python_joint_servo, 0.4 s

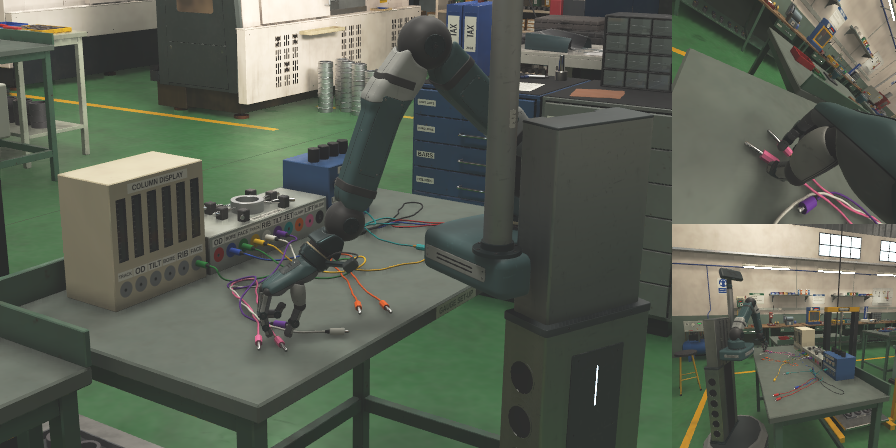R joints -78 35 125 -24 4, 150 510 28, -2 12 -99, 27 96 11, 10, tips 15 29 124, 15 65 125, 6 44 74. Torso joints 665. Base. Camera -1449 1367 767, 82 -50 -28, -52 -85 0
arm.servo_j([-1.362, 0.619, 2.180, -0.412, 0.077])
arm.gripper.move(0.010)
arm.move_thumb(0.015, 0.029, 0.124)
arm.move_index(0.015, 0.065, 0.125)
arm.move_middle(0.006, 0.044, 0.074)
torso.move(0.665)
base.move(0.000, 0.000, 0.000)

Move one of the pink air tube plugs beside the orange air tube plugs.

arm.servo_j([-1.362, 0.671, 2.166, -0.450, 0.077])
arm.gripper.move(0.011)
